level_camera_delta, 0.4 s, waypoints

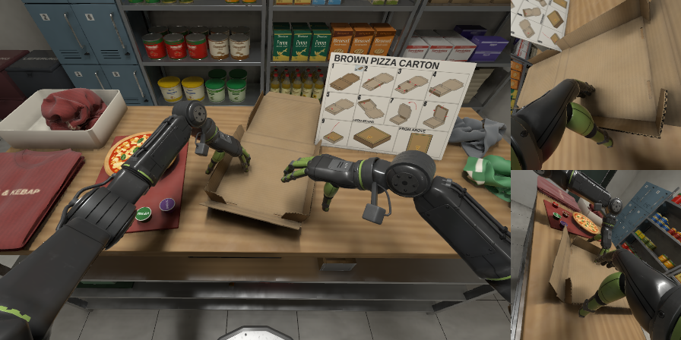R 121 459 332, -26 95 15, -79 -30 54, 96, tips 15 -12 123, 21 105 124, 4 106 125, -13 107 122, -28 103 103. L -87 551 486, -15 99 -3, -96 -16 -25, 96, tips 15 12 123, 21 -106 124, 4 -105 126, -12 -107 122, -28 -105 102. Base. Head 0 49. Camera 578, 0 75 66, 100 0 0

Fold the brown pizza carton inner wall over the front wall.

R528498572505532502500t500500501i500500501m500500499r500500500l500501500 L498508498498500503500t500500500m498494499r499500500l499500500 B500500500 E501499
